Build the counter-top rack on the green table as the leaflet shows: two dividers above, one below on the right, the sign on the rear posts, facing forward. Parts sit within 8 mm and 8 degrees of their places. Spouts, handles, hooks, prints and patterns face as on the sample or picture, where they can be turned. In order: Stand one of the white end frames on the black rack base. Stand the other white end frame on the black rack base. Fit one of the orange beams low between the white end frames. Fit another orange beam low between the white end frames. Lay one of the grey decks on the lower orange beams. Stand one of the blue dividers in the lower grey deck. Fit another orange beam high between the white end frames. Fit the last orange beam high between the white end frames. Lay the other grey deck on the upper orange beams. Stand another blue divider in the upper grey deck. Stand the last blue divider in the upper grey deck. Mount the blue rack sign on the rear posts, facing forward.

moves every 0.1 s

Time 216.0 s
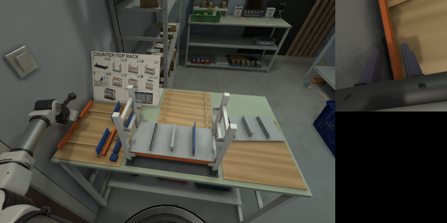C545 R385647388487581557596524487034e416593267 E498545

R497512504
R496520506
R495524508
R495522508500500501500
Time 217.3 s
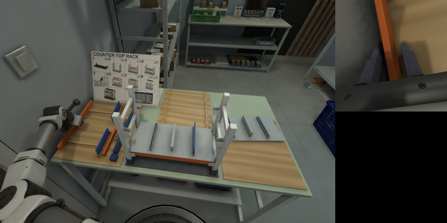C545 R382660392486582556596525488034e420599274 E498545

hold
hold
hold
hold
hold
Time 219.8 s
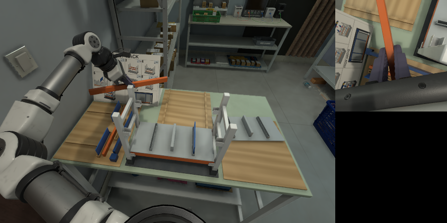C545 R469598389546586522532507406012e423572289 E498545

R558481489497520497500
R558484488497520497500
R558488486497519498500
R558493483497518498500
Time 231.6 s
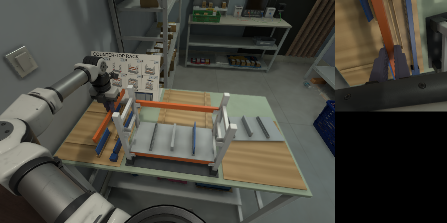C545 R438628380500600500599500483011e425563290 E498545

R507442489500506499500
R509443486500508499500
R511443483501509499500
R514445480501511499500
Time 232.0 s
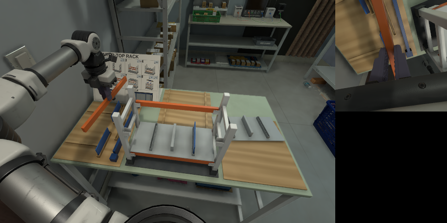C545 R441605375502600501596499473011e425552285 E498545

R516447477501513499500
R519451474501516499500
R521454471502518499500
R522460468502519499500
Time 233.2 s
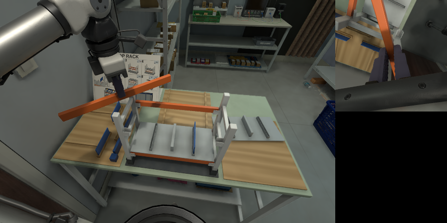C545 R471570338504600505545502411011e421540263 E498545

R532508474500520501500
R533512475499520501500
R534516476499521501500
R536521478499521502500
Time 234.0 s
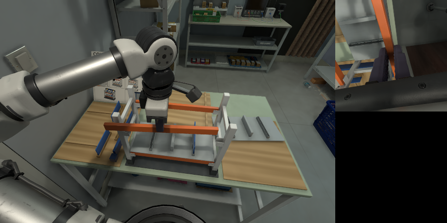C545 R500589321501600500491501400011e422546274 E498545

R528534497499509501500
R517526501
R508516502
R502507502
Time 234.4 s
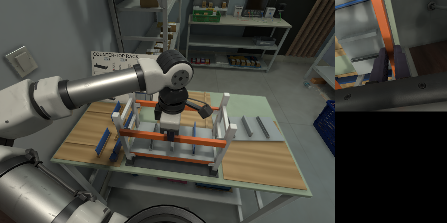C545 R506599321500600500486500401011e425548282 E498545

hold
R500500500500501500500
hold
hold
R500499501
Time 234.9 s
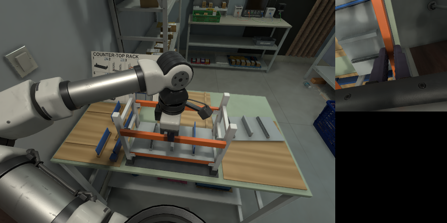C545 R506599321500600500485500401011e425548283 E498545

R500499503500499499500
R501499505
R501500506
R501500506
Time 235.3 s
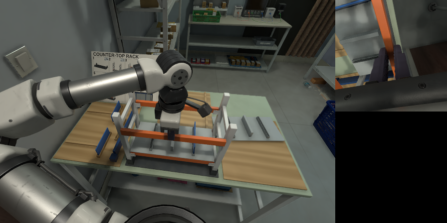C545 R507599323501600500486500401011e425549283 E498545

R500499507
R500499507
R501499506
R501499506
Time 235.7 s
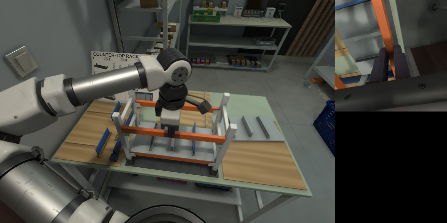C545 R507599326501600500486500401011e426549285 E498545

R501499506
R501501505
R501503504
R501504503
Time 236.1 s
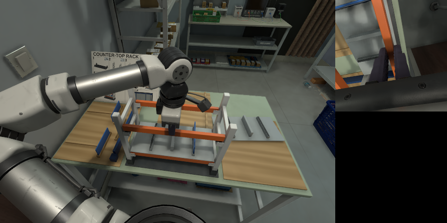C545 R507600328501600500486500401011e427549286 E498545

R500504502
R500505501
R500506500
R500506500
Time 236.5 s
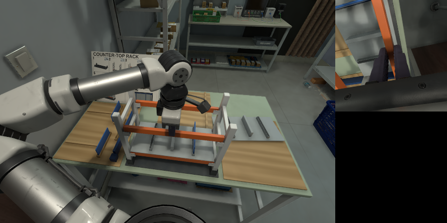C545 R507602328501600500486500401011e427550287 E498545

R500505500500501500500
R500505500
R500505500
R500506500
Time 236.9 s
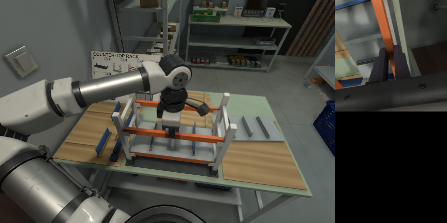C545 R507604328501600500486500401011e426551287 E498545

R500505500
R500503500
hold
hold
R500500500500500500500
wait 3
R500500500500500500513
hold
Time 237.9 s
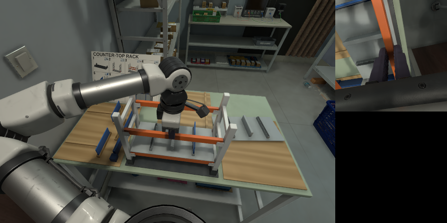C545 R507605328501600500486500401011e426551287 E498545

hold
hold
hold
hold
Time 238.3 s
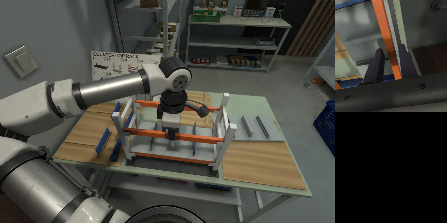C545 R507605328501600500486500401024e426551287 E498545

R500498500
R500494500
R500487501
R500477503
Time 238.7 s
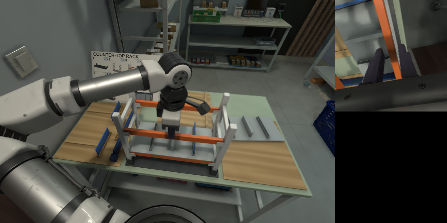C545 R507602328501600500486500401024e427550287 E498545

R501469507501498498510
R503466513502493496500
R504469520504489494500
R505475527505487493500
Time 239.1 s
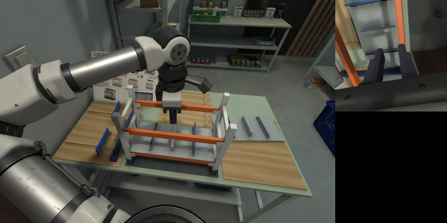C545 R508589335507600504496505400028e428546286 E498545

R506480533506486492500
R506484540506485492500
R506486542506486493500
R505489540505489494500
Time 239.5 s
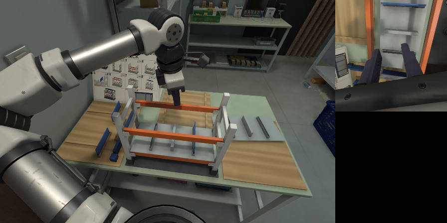C545 R511582350515598514517511402034e430544289 E498545

R504490533503493496500
R502492522
R501494512
R500497505501500500500
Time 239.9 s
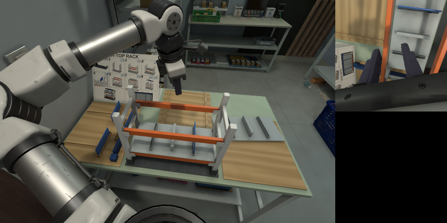C545 R512580358517597516521512403034e433544293 E498545

hold
hold
hold
B500499500
B498496501
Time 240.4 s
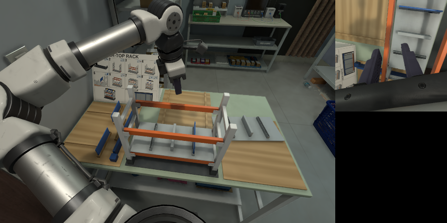C545 R512579358517597517521513403034e433544293 E498545

B497492502
B495487503
B494483504
R501500500 B493480505
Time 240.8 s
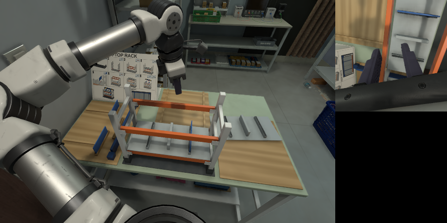C545 R512580358517597517521513403034e432544294 E498545

B492477506
B490474506
B489470507
B488467508
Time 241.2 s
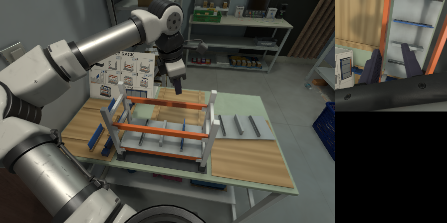C545 R512579358517597517521513403034e433544293 E498545

B487464509
B486462509
B486460509
B485457510
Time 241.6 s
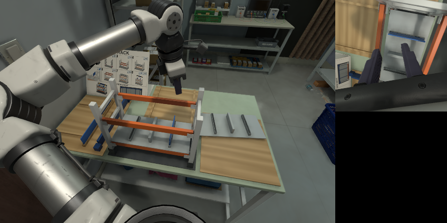C545 R512579358517597517521513403034e432544294 E498545

B484455511
B483454511
B483454511
B483453511
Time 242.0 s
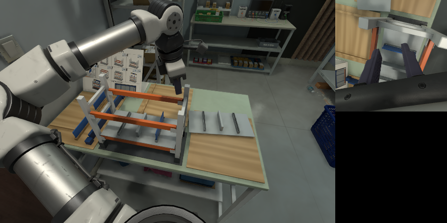C545 R512579358517597517521513403034e433544294 E498545

B483452512
B483451512
B483451512
B483452511
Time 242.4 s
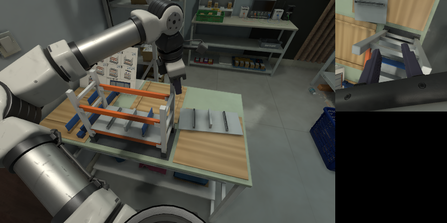C545 R512579358517597517521513403034e431544295 E498545

B483453511
B483454511
B484455511
B485457510
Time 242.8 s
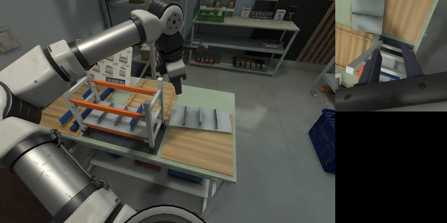C545 R512579358517597517521513403034e431544295 E498545

B485459510
B486462509
B487464509
B488467508
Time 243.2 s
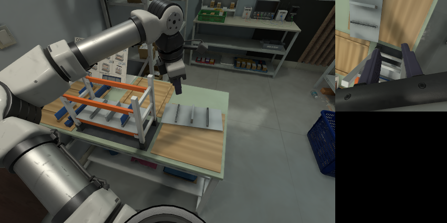C545 R512579358517597517521513403034e433544294 E498545

B489470507
B490473506
B491476506
B493479505
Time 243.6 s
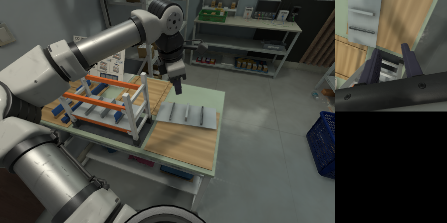C545 R512579358517597517521513403034e433544293 E498545

B494483504
B495487503
B497491502
B498495501
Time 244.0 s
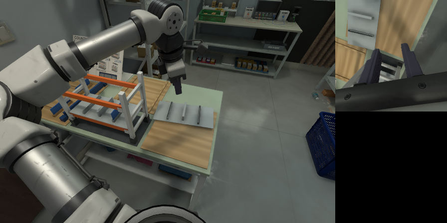C545 R512579358517597517521513403034e433544294 E498545

hold
hold
hold
R502506505500499499500
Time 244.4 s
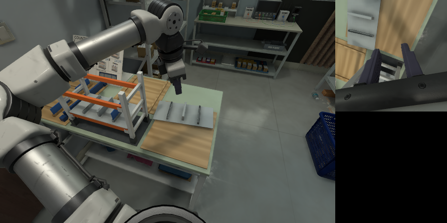C545 R512579358517597517521513403034e433544293 E498545

R504514510501497498500
R507523517503492496500
R509529522505488494500
R510532525506485491500
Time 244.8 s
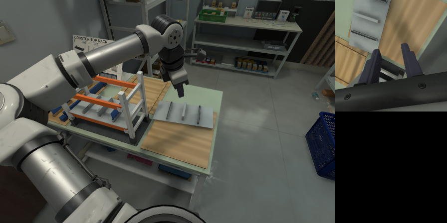C545 R515589366521595523534515407034e433547296 E498545

R509532524507483491500
R508531523507483490500
R508530523507483490500
R508530523507483490500
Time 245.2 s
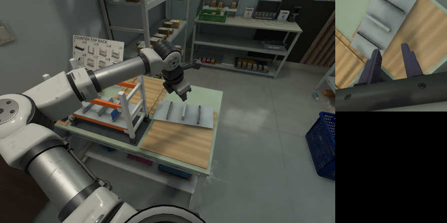C545 R518602375526589537557517420034e432554297 E498545

R508530523507483491500
R508531523507483491500
R508531523507483491500
R507532524508483491500
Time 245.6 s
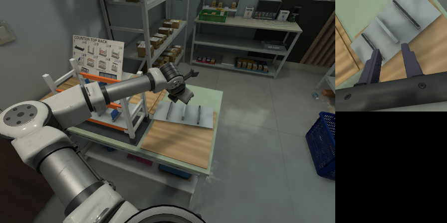C545 R522614385526582551577515437034e433562301 E498545

R507532524508483490500
R507532524507483490500
R506533524507483491500
R506534524507483491500
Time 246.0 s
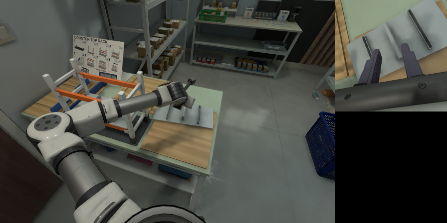C545 R525628394522573565590509458034e435575306 E498545

R506536523507483491500
R505535522506485492500
R505533520505488493500
R503525515503492496500
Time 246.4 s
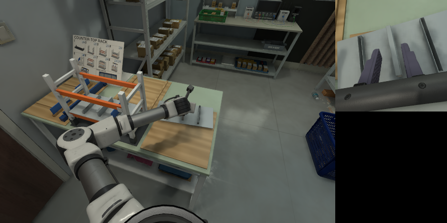C545 R527640402517566573597502476034e441593309 E498545

R502517509502496498500
R500507504
hold
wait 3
R500506503
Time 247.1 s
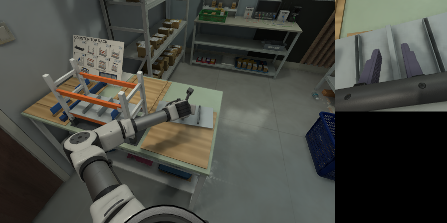C545 R527645404516565575598500479034e443598310 E498545

R500513506
R501521509
R502524511
R502523510e510509505
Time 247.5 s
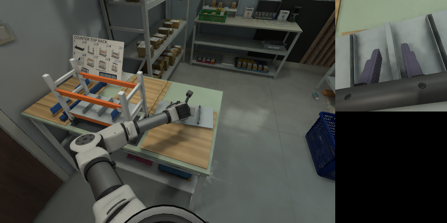C545 R528652408516565575598500479034e446602310 E498545

R502517507
R501510504
R501507503
hold
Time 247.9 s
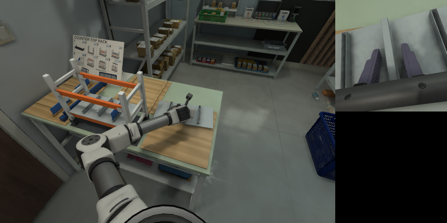C545 R528657410516565575598500479034e448604311 E498545

hold
hold
R499500500500500500466
hold
R500500500
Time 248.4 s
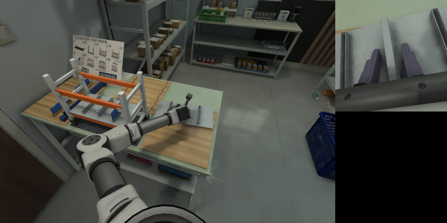C545 R528658410516565575598500479030e448604311 E498545

hold
hold
hold
R500496500
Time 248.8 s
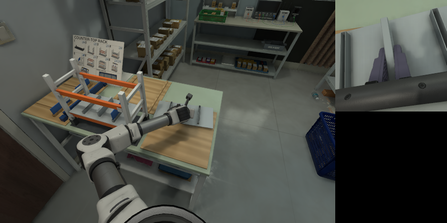C545 R528658410516565575598500479012e448604311 E498545

R500490500
R500477501
R500464501
R501451504e496469507
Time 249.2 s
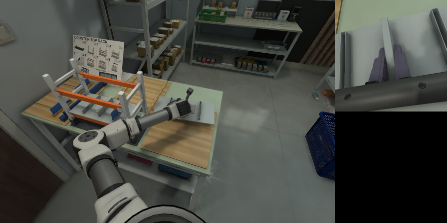C545 R528647410516565575598500479012e447600312 E498545

R501445506
R501442510500501500500
R500443511
R497443513500502500500
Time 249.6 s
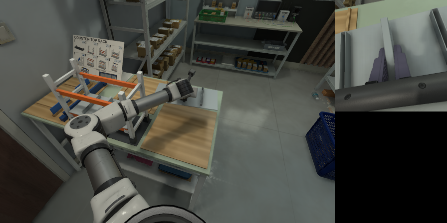C545 R528624414517565574598500478012e447586315 E498545

R493444513500502500500e500464503
R488445513500502500500
R483446511501502500500
R477448508501503500500
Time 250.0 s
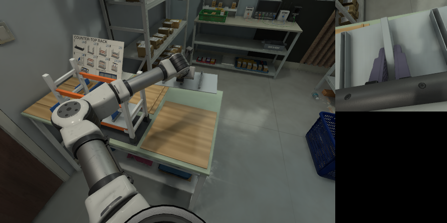C545 R523602419519565574597500475012e446573315 E498545

R472450506
R467453502500502500500
R462457499500502500500
R457461496500502500500
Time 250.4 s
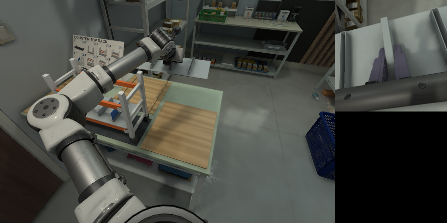C545 R509584420522565573596500471012e440564310 E498545

R455465494500502500500
R453469491500502500500
R451473489500502500500
R449477487500502500500
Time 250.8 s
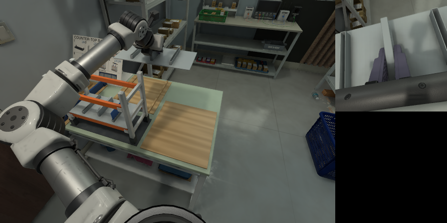C545 R490572416524565572595500468012e433561301 E498545

R448481486
R446485485500501500500
R446489484500501500500
R446493483
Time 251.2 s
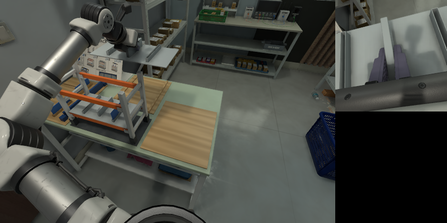C545 R468566410525565572594500467012e425562291 E498545

R445497482
R445502482
R446506482
R447512482500500500500
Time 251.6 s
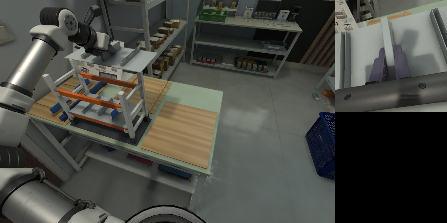C545 R446567403525565572594500467012e420567280 E498545

R449517483
R453521485
R462524488
R474523491
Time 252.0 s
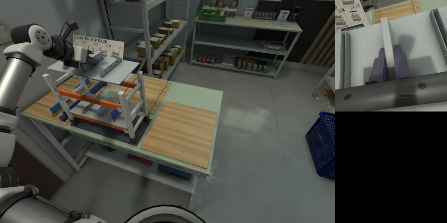C545 R430575398526564572594500466012e416574273 E498545

R486518495
R494511498
hold
hold
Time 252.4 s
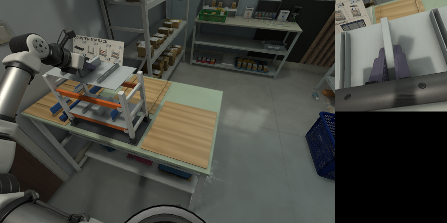C545 R426580396526565572594500466012e416577271 E498545

hold
R501503501
R501507501
R501510501
R500510500
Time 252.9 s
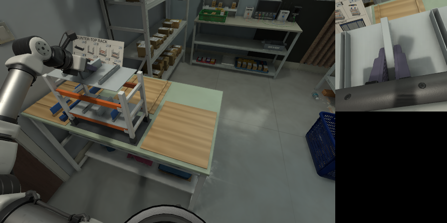C545 R426582397525565572594500466012e416579271 E498545

R500510500
R500512500
R500515500
R500519499
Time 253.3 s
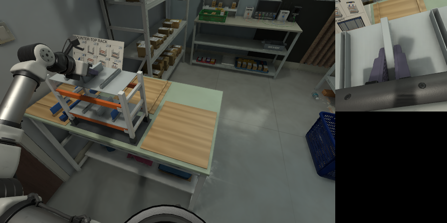C545 R426588397526565572594500467012e416582270 E498545

R500521499
R500520500
R500518500
R500515500
